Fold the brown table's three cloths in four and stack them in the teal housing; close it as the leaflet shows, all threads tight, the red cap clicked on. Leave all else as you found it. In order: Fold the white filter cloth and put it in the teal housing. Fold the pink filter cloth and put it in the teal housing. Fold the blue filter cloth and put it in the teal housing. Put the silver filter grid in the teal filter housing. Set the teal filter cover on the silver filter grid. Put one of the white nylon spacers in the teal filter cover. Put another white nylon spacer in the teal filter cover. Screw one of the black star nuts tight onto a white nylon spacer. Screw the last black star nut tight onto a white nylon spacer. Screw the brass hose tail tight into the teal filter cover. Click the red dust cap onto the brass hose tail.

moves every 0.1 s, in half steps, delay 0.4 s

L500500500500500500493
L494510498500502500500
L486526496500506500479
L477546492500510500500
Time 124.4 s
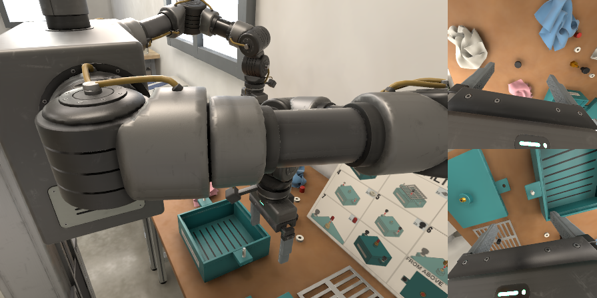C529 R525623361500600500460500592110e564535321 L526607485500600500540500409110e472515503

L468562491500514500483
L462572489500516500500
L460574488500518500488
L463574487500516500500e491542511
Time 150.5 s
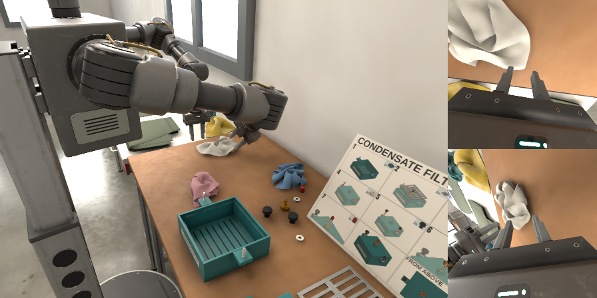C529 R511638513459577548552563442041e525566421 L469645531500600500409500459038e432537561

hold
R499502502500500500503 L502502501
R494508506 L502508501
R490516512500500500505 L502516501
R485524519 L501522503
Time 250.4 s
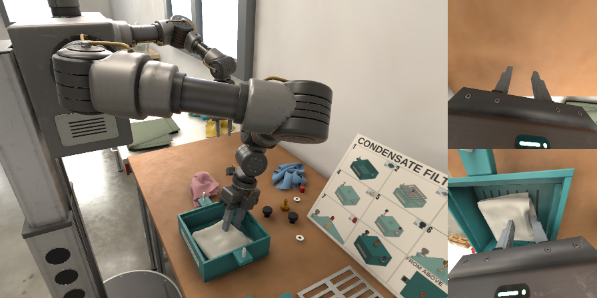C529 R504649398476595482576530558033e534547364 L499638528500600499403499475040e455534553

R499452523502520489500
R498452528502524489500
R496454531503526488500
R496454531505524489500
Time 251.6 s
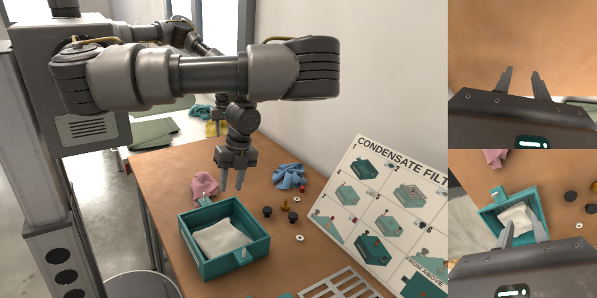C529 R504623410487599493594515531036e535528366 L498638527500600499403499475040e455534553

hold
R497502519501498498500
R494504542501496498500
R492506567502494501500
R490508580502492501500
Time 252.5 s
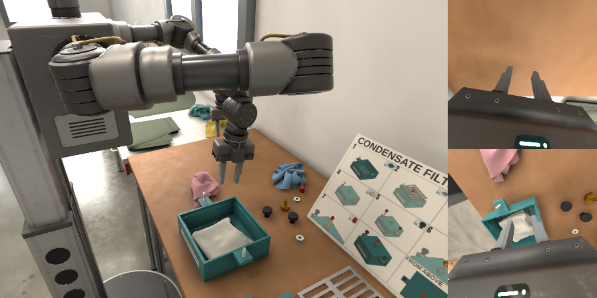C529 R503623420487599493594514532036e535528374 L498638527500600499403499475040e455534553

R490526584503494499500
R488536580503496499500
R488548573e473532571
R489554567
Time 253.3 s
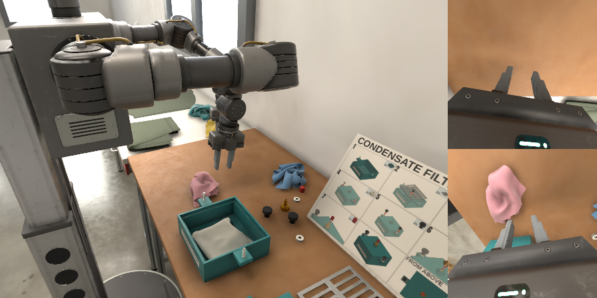C529 R498633454488599494591514540036e528536406 L499638528500600499403499475040e455534553

R497514515
R498506506
hold
hold
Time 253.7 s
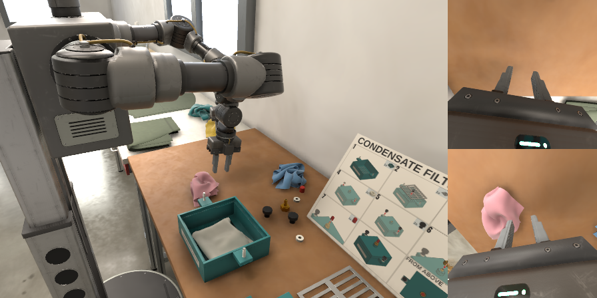C529 R496643463488599494591514540036e522544416 L498638528500600499403499475040e455534553

hold
R498504499
R495512497501500498500
R492522494502500497500
R490526493503498495500
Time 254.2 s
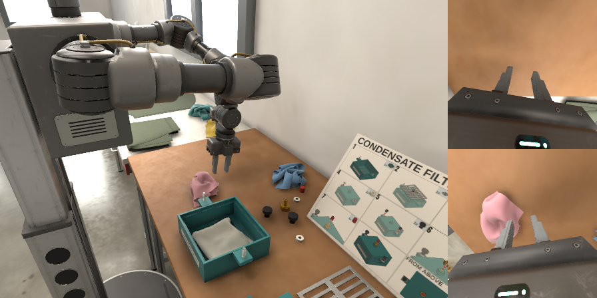C529 R496644464488599495591513540036e521545418 L498638527500600499403499475040e455534553

R491528492502498494500
R492530494
R494530498
R496530499
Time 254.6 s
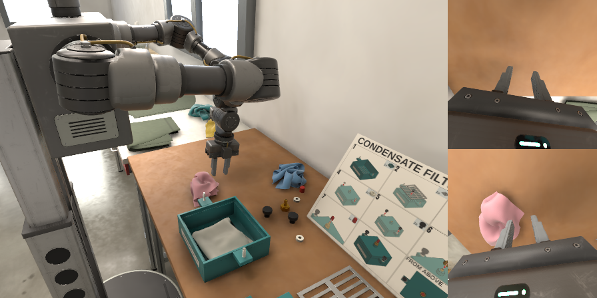C529 R495647464489599496591512540036e521547418 L498638528500600499403499475040e455534553

R497524498
R498516499
R498508499
hold
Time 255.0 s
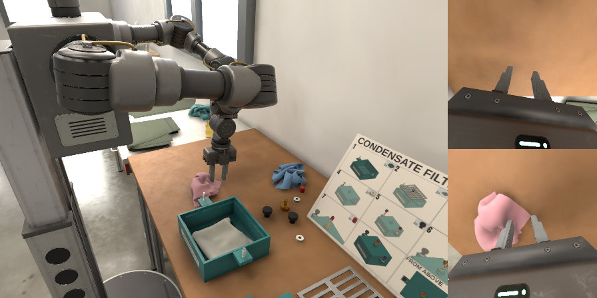C529 R493653463492600496591509541036e520551418 L498638528500600499403499475040e455534553

hold
hold
R500502500
R500504500
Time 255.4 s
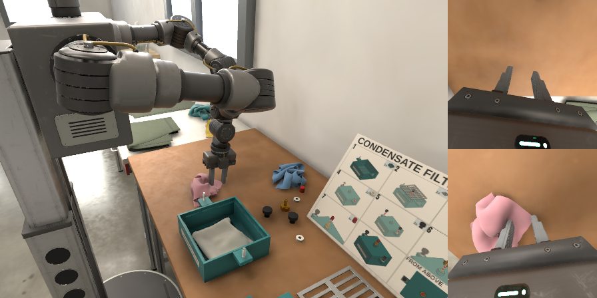C529 R493656463492600496591509541036e519554418 L498638528500600499403499475040e455534553

R498504499
R498506499
hold
R498504499500500500495
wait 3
R498502499499500502497
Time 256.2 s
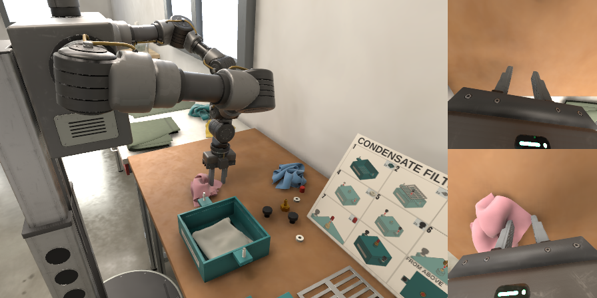C529 R493656463492600496591509541036e519554418 L498638527500600499403499475040e455534553

R498504499
R497504498500500500496
hold
R497502498499500502496
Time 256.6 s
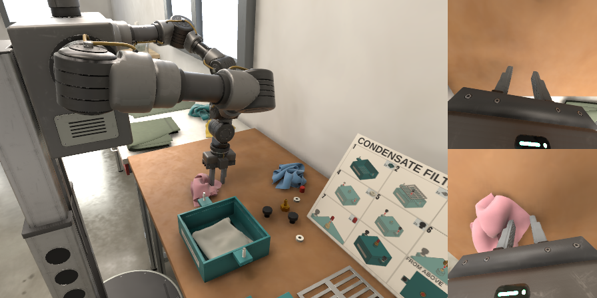C529 R493656463492600496591508541028e519554418 L498638527500600499403499475040e455534553

hold
R498504499500500500496
hold
R497504498
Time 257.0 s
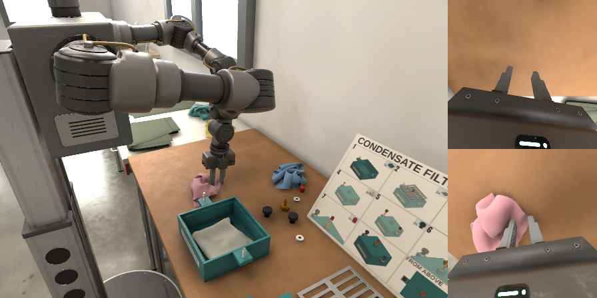C529 R493656463492600497591508541021e519554418 L498638528500600499403499475040e455534553

hold
R498504499499500502496
hold
R498504499
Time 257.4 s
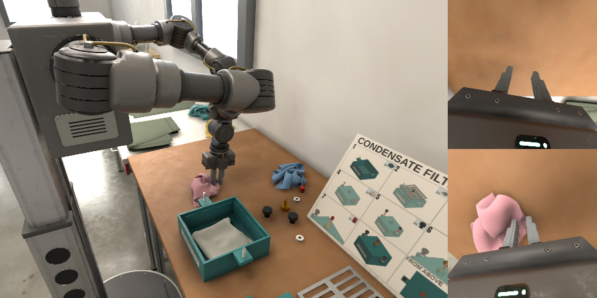C529 R492656463492600497591508541017e519554418 L498638527500600499403499475040e455534553

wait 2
R498504499500500500493
R498504499500500500493
R499502497500500500495
hold
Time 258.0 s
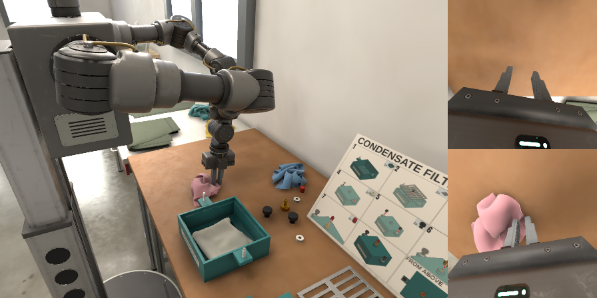C529 R492656462492600496591509541013e519554418 L498638527500600499403499475040e455534553

hold
hold
hold
hold
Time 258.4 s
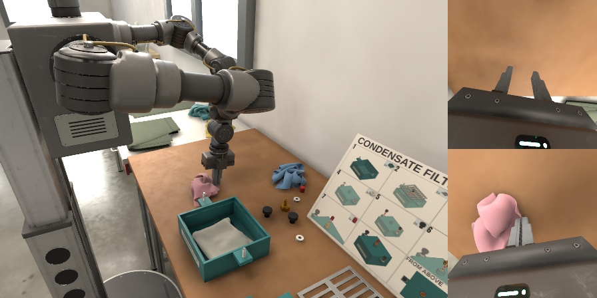C529 R492656462492600496591509541002e519554418 L498638527500600499403499475040e455534553

R500488500 L494490501
R500470500 L488478504
R501448503 L480468508497500498500
R499440504 L476466511492498497500
R500438507501500498500 L479468510484496495500
R502442508 L484474506477496492500
R502442508502502497500 L486478503472496488500
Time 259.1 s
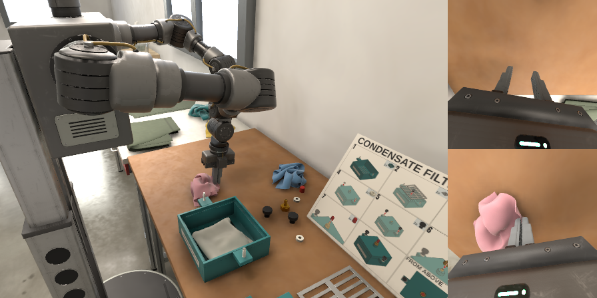C529 R492654462492600497591509541002e519553418 L498636528500600499403500475040e454533554

R501440510501502496500 L484478502469494489500
R501436510501500496500 L483476503469494489500
R499434512501500496500 L482474505469494489500
R499432512502500497500e497440505 L482474505470494487500
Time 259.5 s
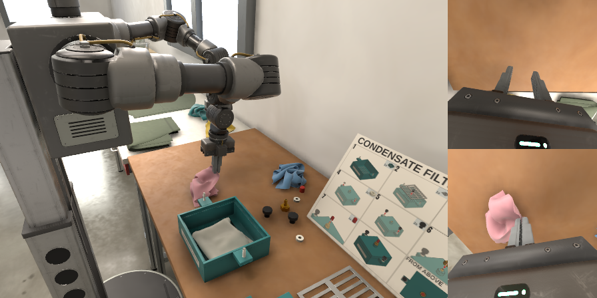C529 R492642463493600497591507541002e521544418 L494630529504599490404501473040e444530562

R501432510502500497500e492424509 L483474503472494488500e431508531
R502432511501500496500e490424508 L484474502470496487500e436508527
R504434512501500496500e488436507 L486474503470496487500
R503434514 L484478502471496490500
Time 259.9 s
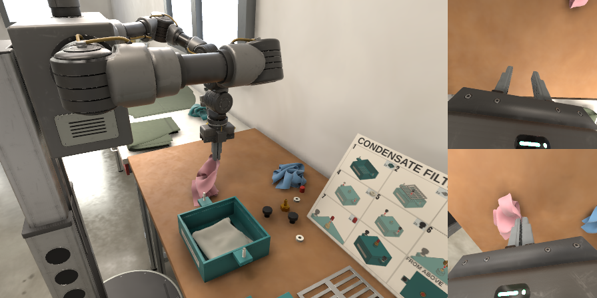C529 R492628466496600499592504540002e521532419 L490625530513594467405502468040e426533573

R505430515501500498500 L487480498474496492500
R506428516e483430501 L489480498475498491500
R508430517e481428500 L489482498475498491500
R508428517e478434500 L489482498475498491500
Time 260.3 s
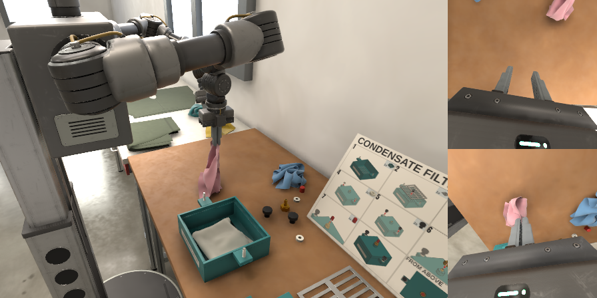C529 R493616468499600499592501540002e520521420 L487620531521585452406504465040e417534577

R505428518 L488482497477498492500
R507428519 L489484495477498492500
R510428518 L491484496475500491500
R510430518 L492484494475500491500
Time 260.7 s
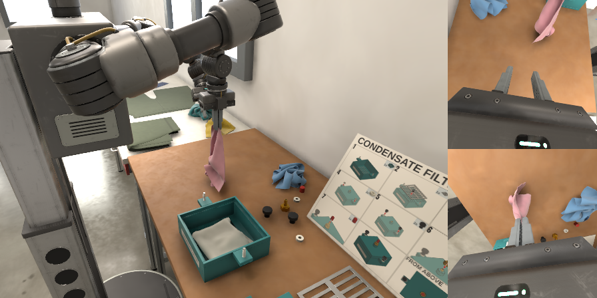C529 R494602471500600500592500540002e517508420 L485616531527574438407503463040e408537580

R508428517e469442499 L491484496477498492500
R507430519e462436499 L489484495477498492500
R507428519e464442500 L489482495477498492500
R505432518e468456501 L489484495477498492500
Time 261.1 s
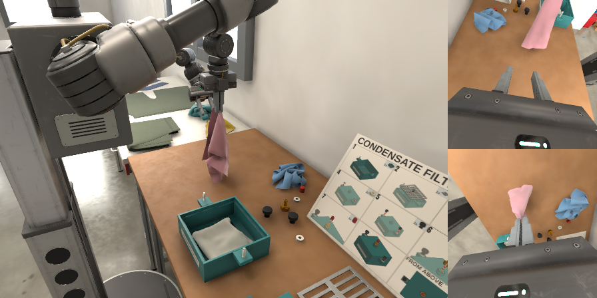C529 R495587475499600500592500540002e513498419 L483613530532561428408502461040e401540581

R506442516 L492486497480500494500
R507454512 L494490498484500495500
R504466508 L496492499489500495500
R502482504
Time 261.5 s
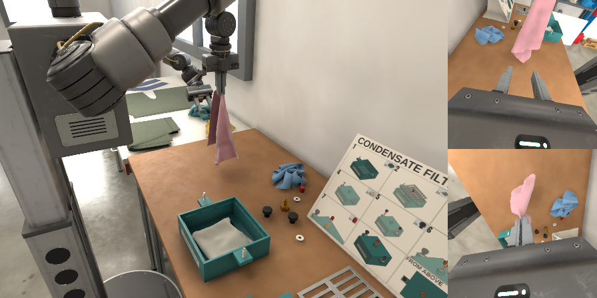C529 R497573479500600500592500540002e506487419 L481610529536547419408501460040e396544581

hold
hold
hold
hold
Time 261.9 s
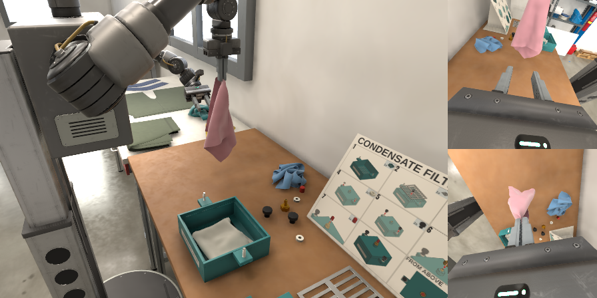C529 R498563481500600500592501540002e502481419 L479607529538536415408500460040e393547581

hold
hold
hold
hold
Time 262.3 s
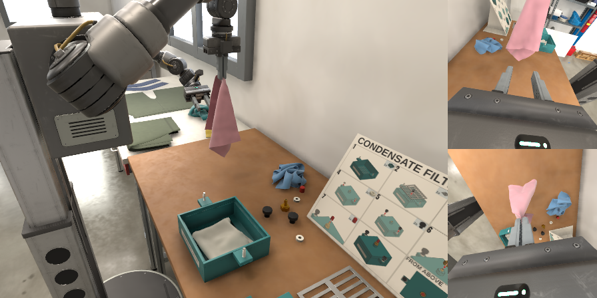C529 R498562481500600500592500540002e501481420 L479607529538535414408500460040e393547581

hold
hold
hold
hold
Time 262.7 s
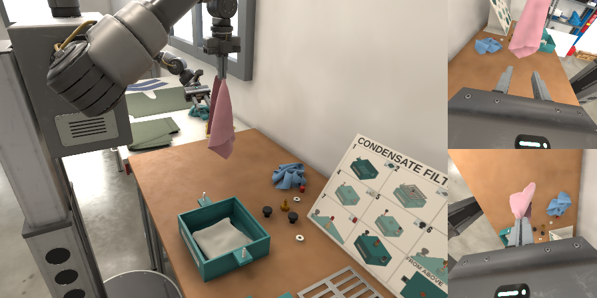C529 R498562482500600500592500540002e501481420 L479607529538535414408500460040e393547581

hold
hold
hold
hold
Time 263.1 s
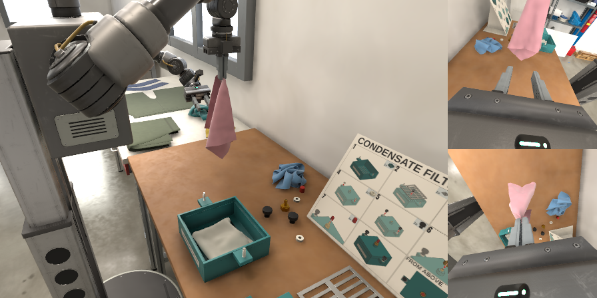C529 R498563482500600500592500540002e501481420 L479607529538535414408500460040e393547581

hold
hold
hold
hold
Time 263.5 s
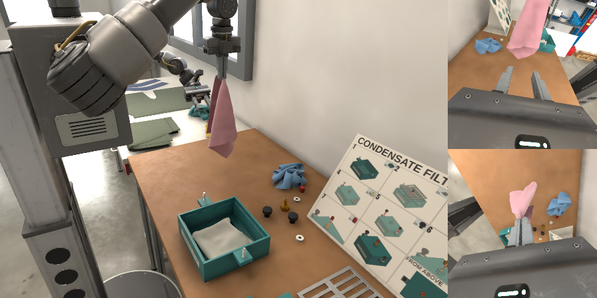C529 R498563482500600500592500540002e501481420 L479607529538535414408500460040e393547581

hold
hold
hold
hold
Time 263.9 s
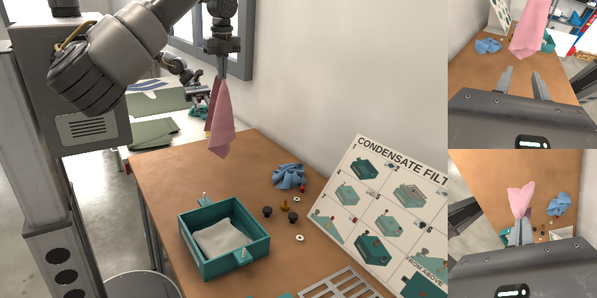C529 R498563482500600500592500540002e501481420 L479607529538535414408500460040e393547581

hold
hold
hold
hold
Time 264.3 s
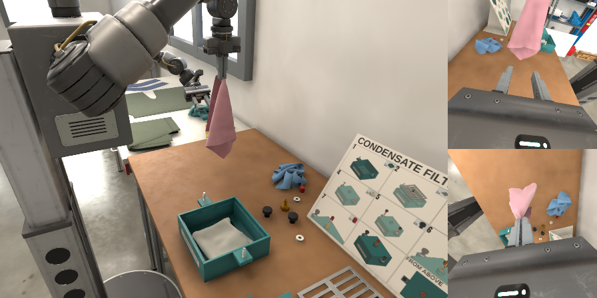C529 R498563482500600500592500540002e501481420 L479607529538535414408500460040e393547581

hold
hold
hold
hold
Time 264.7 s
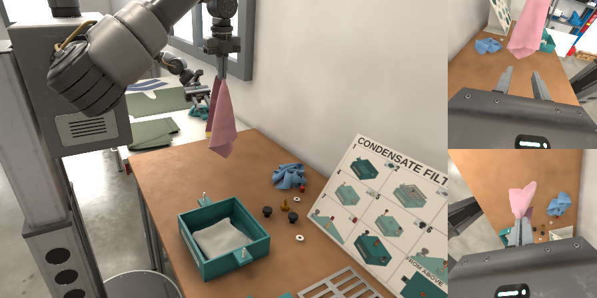C529 R498563482500600500592500540002e501481420 L479607529538535414408500460040e393547581

hold
hold
hold
hold
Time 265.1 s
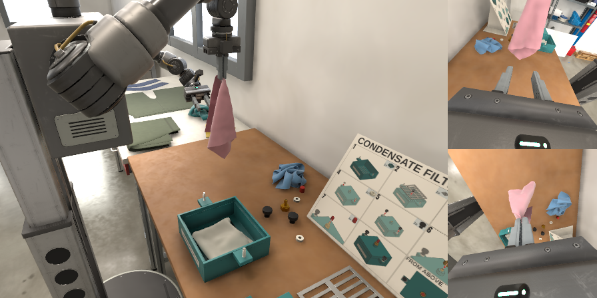C529 R498563482500600500592500540002e501481420 L479607529538535414408500460040e393547581

hold
hold
hold
hold
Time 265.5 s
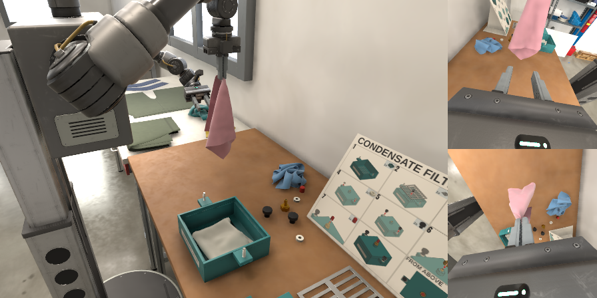C529 R498563482500600500592500540002e501481420 L479607529538535414408500460040e393547581

hold
hold
hold
hold
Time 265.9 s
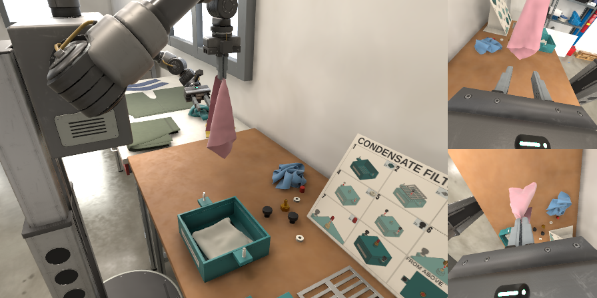C529 R498563482500600500592500540002e501481420 L479607529538535414408500460040e393547581

hold
hold
hold
hold
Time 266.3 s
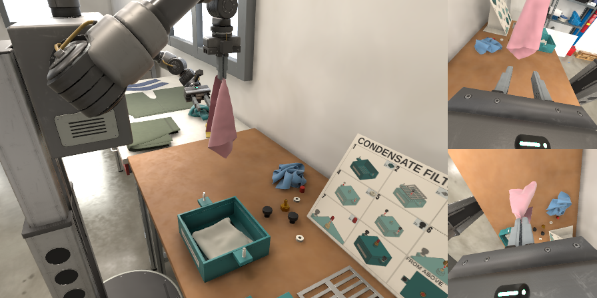C529 R498563482500600500592500540002e501481420 L479607529538535414408500460040e393547581

hold
hold
hold
hold
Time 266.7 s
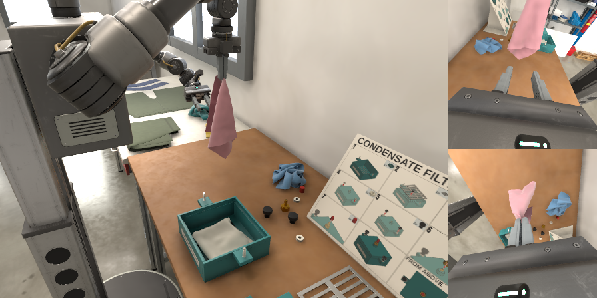C529 R498563482500600500592500540002e501481420 L479607529538535414408500460040e393547581

hold
hold
hold
hold
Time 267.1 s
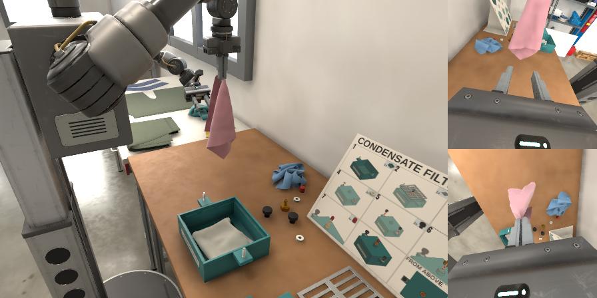C529 R498563482500600500592500540002e501481420 L479607529538535414408500460040e393547581

R500500500500506500500 L502500494497498501500
R501500498500512500500 L504500491496496499500
R501500498500520500500e498496499 L504500486497494498500
R501498498501526498500e492488497 L505500484497492498500
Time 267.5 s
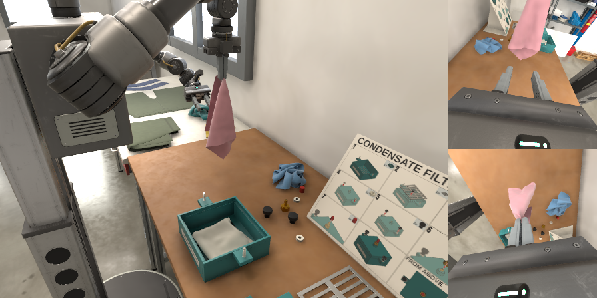C529 R498563482500600500592500540002e501481420 L479607529538535414408500460040e393547581

R498498499501528498500 L507500483497492498500
R498500499500528500500 L506500480497492498500
R500500500500528500500 L507502483497490498500
R503500499500528500500 L507502483497490498500
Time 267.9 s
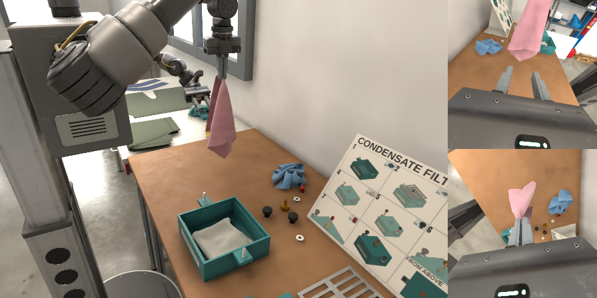C529 R498563481499600500594501533002e502481420 L480607527540533414409500458040e393548581

R500500500500528500500 L507502483495492497500
R498500499500528500500e497496501 L506500480495492497500
R498500499500528500500e491488499 L506500480497492498500
R500498500500528500500 L505500482497492498500
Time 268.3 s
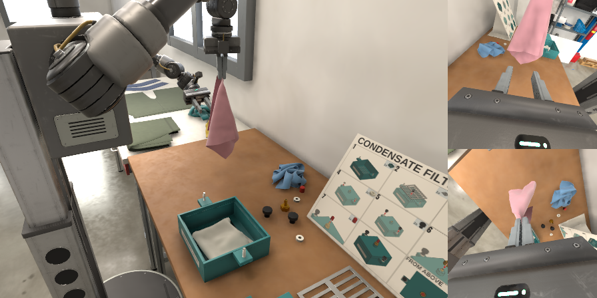C529 R498562481500600500599500514002e501480419 L481607524545530416412500453040e391551580

R500500500500528500500 L507502483497492498500
R500500500500526500500 L507502483497492498500
R501500498500526500500 L507502483497492498500
R501500498500528500500 L507502483497492498500
